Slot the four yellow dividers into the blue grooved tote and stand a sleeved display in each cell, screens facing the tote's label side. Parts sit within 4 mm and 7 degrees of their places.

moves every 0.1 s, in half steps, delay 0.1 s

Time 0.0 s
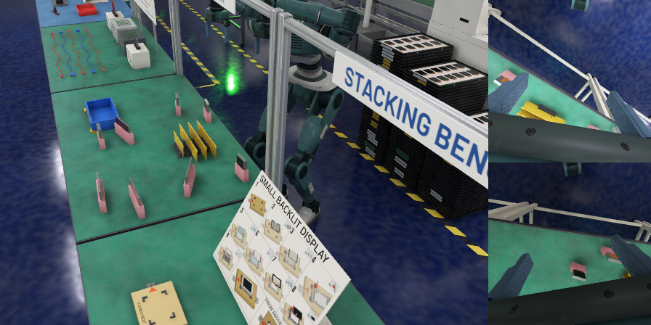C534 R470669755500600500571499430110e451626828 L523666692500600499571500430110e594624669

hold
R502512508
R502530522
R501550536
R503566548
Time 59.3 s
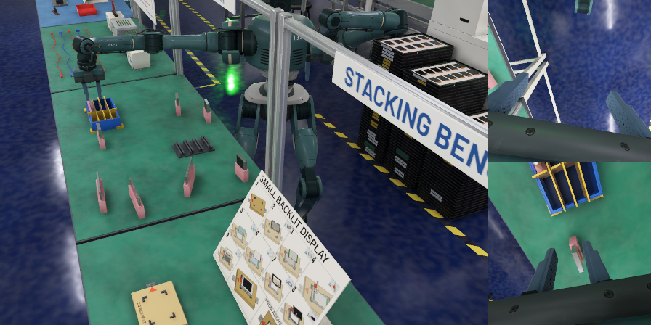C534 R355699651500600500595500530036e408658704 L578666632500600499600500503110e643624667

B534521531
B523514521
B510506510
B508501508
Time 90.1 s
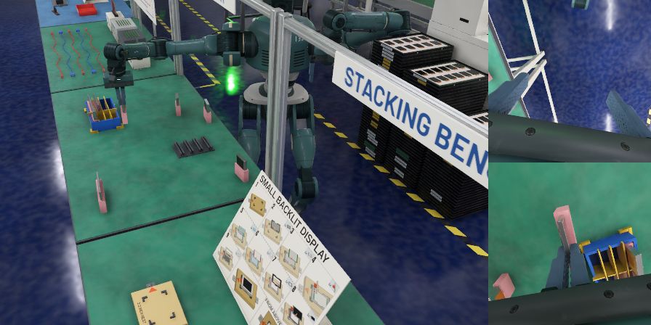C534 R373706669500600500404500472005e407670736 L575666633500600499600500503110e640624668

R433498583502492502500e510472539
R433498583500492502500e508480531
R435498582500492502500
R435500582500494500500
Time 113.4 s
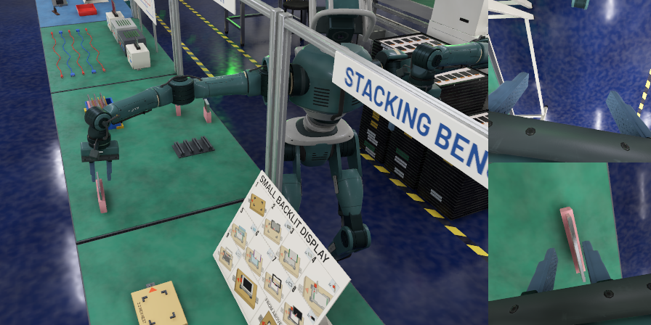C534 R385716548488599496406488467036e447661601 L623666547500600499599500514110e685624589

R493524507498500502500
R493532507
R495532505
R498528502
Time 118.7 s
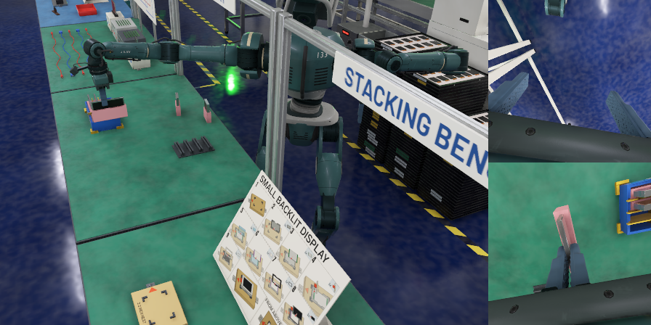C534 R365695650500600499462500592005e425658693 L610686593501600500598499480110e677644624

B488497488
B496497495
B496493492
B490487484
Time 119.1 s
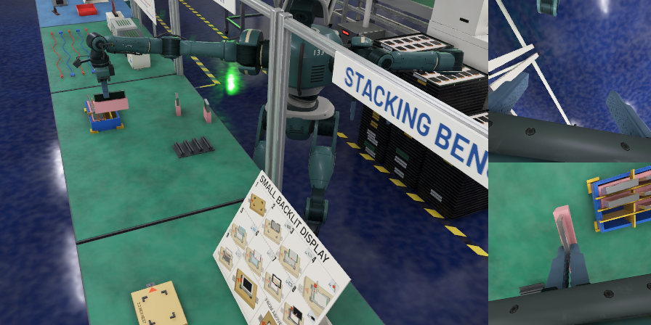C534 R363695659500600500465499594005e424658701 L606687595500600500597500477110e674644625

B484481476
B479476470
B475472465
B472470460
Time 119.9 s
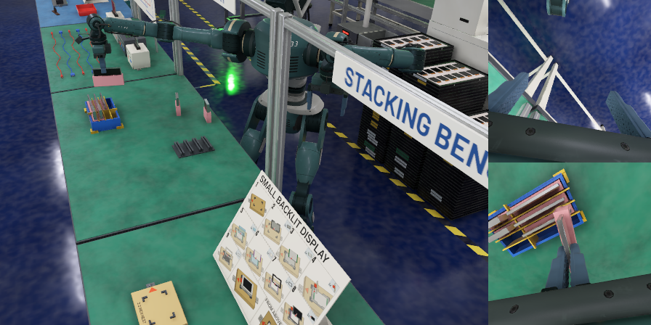C534 R343695732500600500486500599005e412658759 L566686616500600500590500456110e639644629

B474471463
B478475467
B482479472
R502498498 B486484479
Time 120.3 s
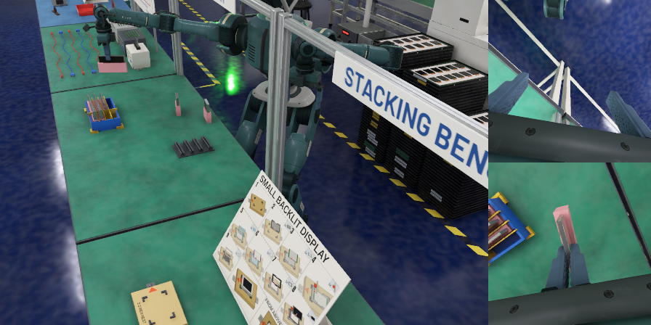C534 R339695767500600500497500600005e411658787 L549686628500600500585499447110e623644634

B491490487
hold
hold
hold
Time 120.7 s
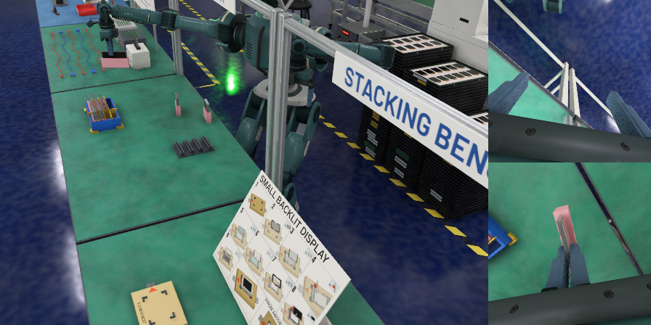C534 R340695775500600500499500600005e411658793 L546686631500600500584500445110e620644635

hold
hold
hold
hold
R502500481500510500500
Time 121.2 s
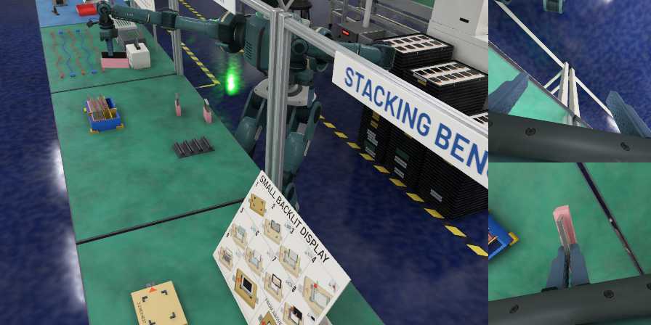C534 R339695775500600500499500600005e411658793 L546686631500600500584500445110e620644635

R504500460500522500500
R506498429500538500500
R510498404500552500500
R511500390500560500500
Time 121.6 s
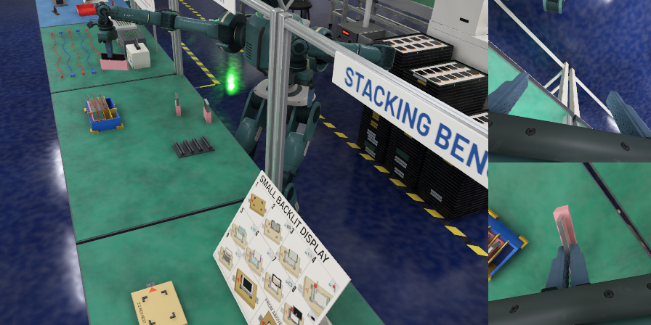C534 R341695763500600500521500598005e409658789 L546686631500600500584500445110e620644635

R512500385500564500500
R514500383500566500500
R513500381500566500500
R512506385500564500500
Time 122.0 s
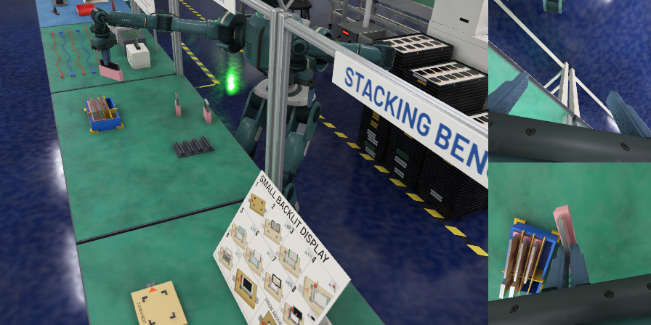C534 R344695738500600500565500576005e405658776 L546686631500600500584500445110e620644635

R510516394498560500500
R508536417498548500500
R507554444500532500500
R502554471500518500500
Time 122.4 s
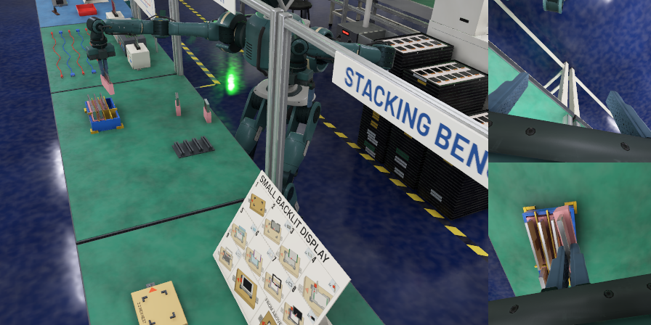C534 R346701717500600500589500545005e404661764 L546686631500600500584500445110e620644635

R500544488
R500524498
hold
hold
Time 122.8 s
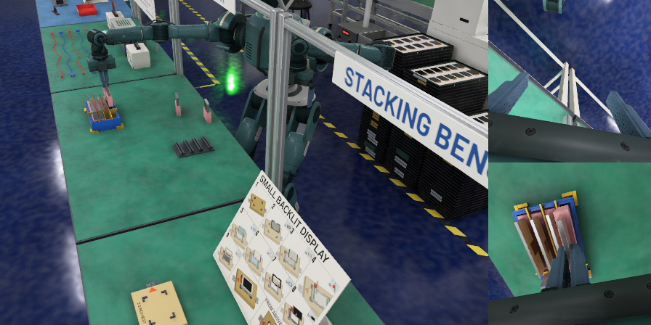C534 R347709714501600500592500540005e404663763 L546686631500600500584500445110e620644635

hold
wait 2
R500500498
R501500496
hold
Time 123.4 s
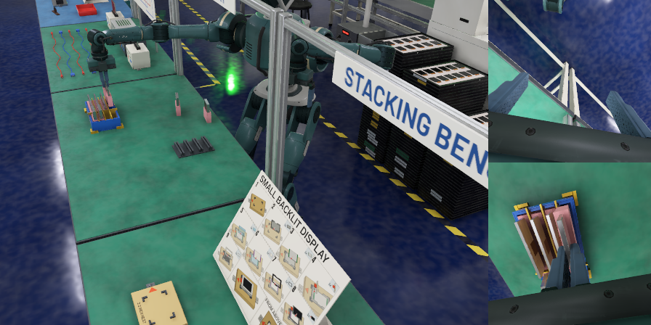C534 R347709714500600500592500540005e404663763 L546686631500600500584500445110e620644635

hold
hold
R500502502
R502504502498502502500
R504506501
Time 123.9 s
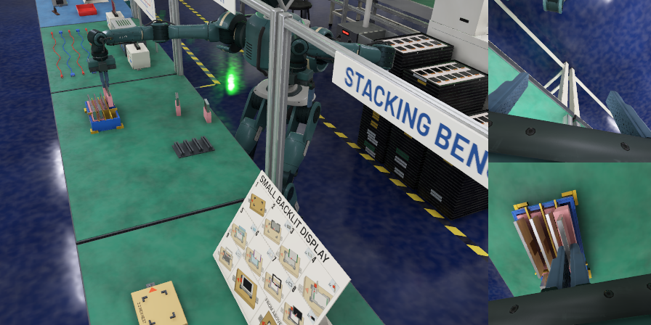C534 R347710714500600499592501540005e404663764 L546686631500600500584500445110e620644635

R502510502
R500510500
R500510500
R500510500
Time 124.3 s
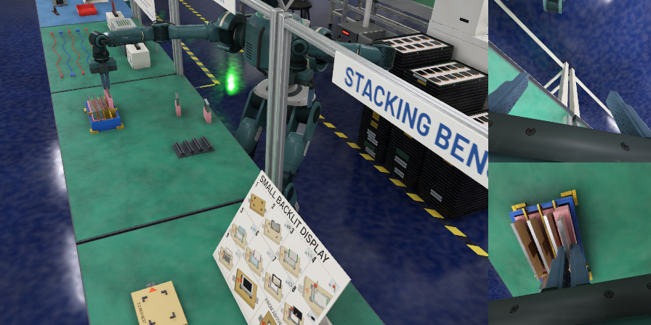C534 R347712714500600499592501539005e404664765 L546686631500600500584500445110e620644635

R500510500
R500512500
R500512500
R500510500
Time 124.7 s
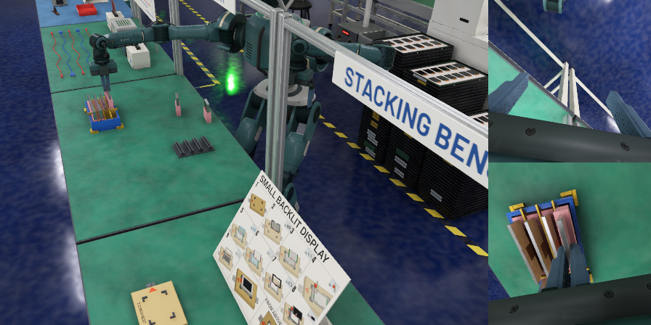C534 R347715714500600499592501539005e404665765 L546686631500600500584500445110e620644635

R500510500
R500510500
R500510500
R500510502
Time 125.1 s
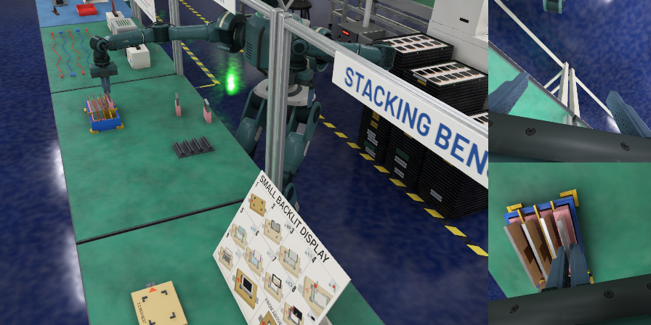C534 R347717714499600499592501539005e404666765 L546686631500600500584500445110e620644635

R500510500
R500510500
R500510500
R500510500
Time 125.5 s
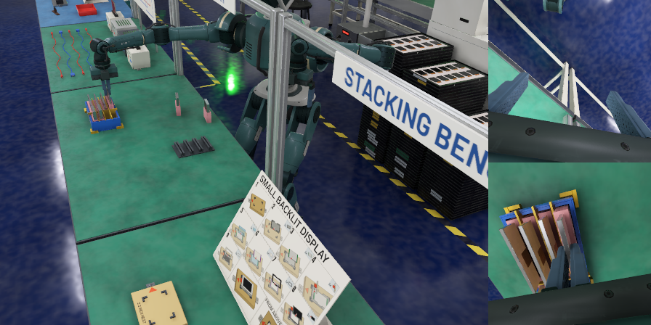C534 R347720714499600499592501539005e404666765 L546686631500600500584500445110e620644635

R500510500
R500510500
R500510500
R500510500
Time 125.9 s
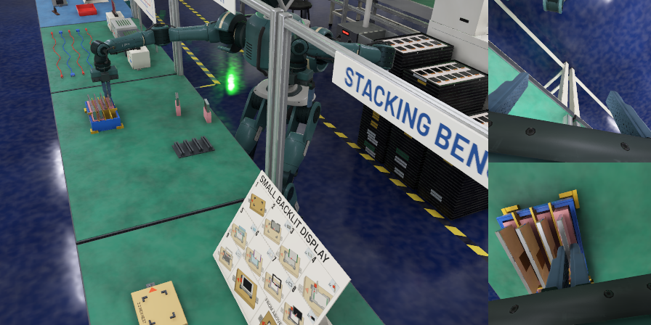C534 R347722714500600499592501539005e404667765 L546686631500600500584500445110e620644635

R500510500
R502512500
R502512500
R500510500500500500510
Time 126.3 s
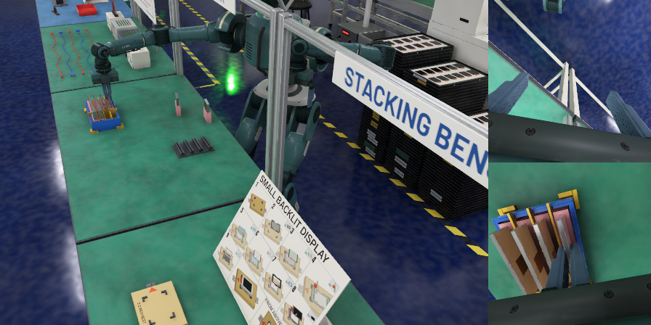C534 R347725714499600499592501539005e404668765 L546686631500600500584500445110e620644635

R500506500500500500509
hold
hold
R498500500
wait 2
R500476500
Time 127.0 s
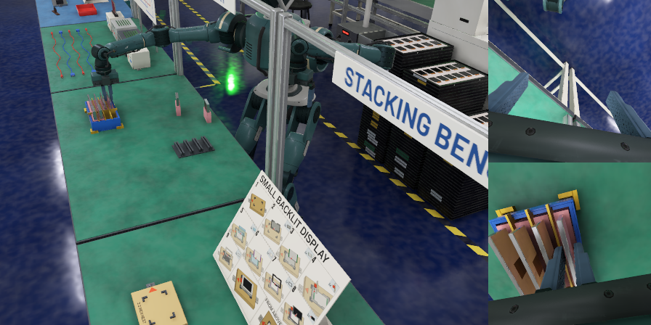C534 R347726714500600499592501539014e404668765 L546686631500600500584500445110e620644635

R502452500500498500500
R512452500500492500500
R524464497500482500522
R547480493500464500500e500486533
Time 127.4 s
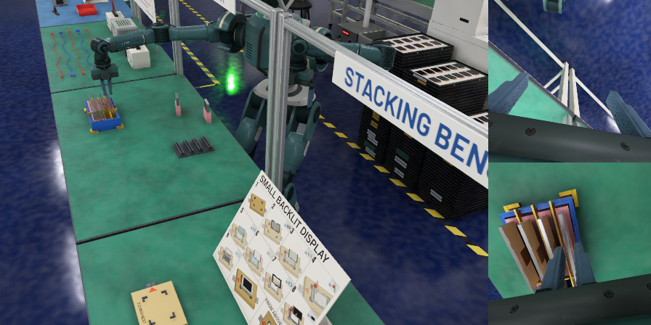C534 R349717714499600499590501544014e404666768 L546686631500600500584500445110e620644635

R569492490502446500500
R584498490502436500500
R587500487500432498500
R587502487500430498500
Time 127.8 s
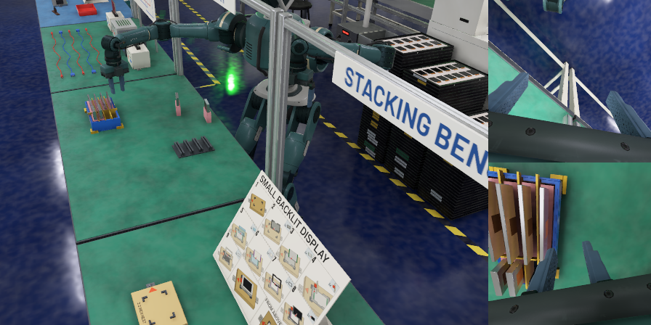C534 R365715712499600499564501576036e406664778 L546686631500600500584500445110e620644635

R589502488502430500500
R591500486502430500500
R591500486502430498500
R589502488500432498500
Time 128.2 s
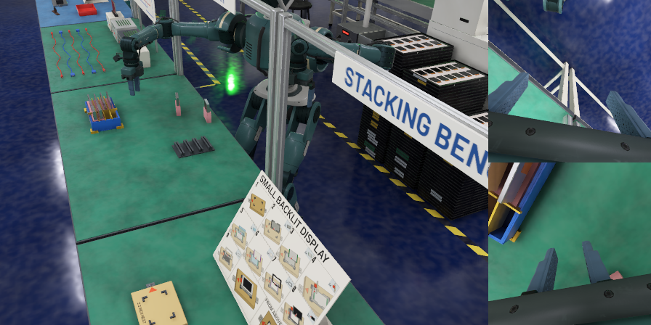C534 R384715709499600500516501599036e407664782 L546686631500600500584500445110e620644635

R587502487500430498500
R587500487502430500500
R589500486502432500500
R587500487500432498500
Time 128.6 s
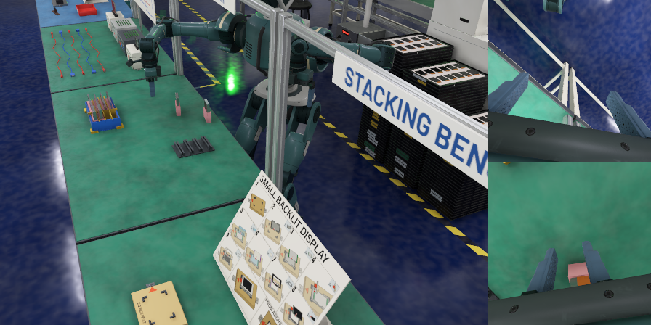C534 R404715707499600500463500593036e407664782 L546686631500600500584500445110e620644635

R587500487500432498500
R589502486502432500500e492500469
R589502484502432500500e490500461
R587500485500432498500e492504459
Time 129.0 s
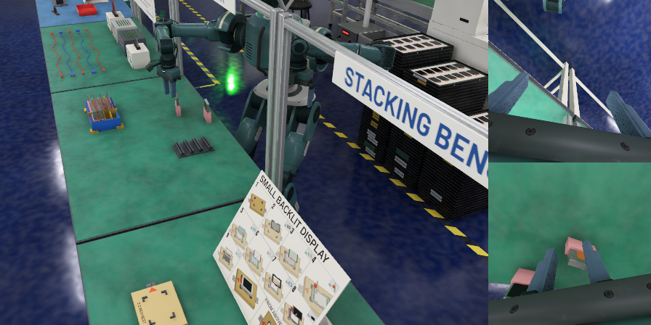C534 R424715704499600500421499561036e405665776 L546686631500600500584500445110e620644635

R587500489500432498500e494506450
R587500489502432500500
R585500487502432500500
R579502486500438498500
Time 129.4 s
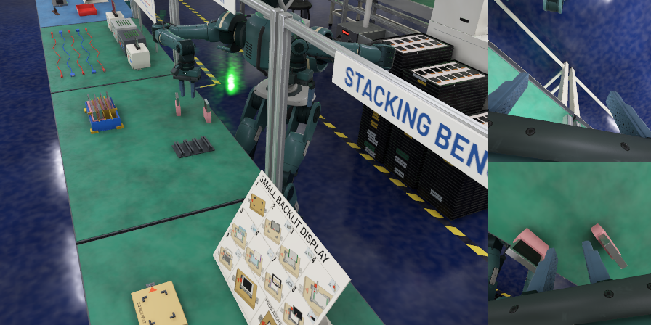C534 R444715701499600500401499513036e404667763 L546686631500600500584500445110e620644635

R571500488500446498500
R551500492500460500500
R532500496500474500500
R516500499
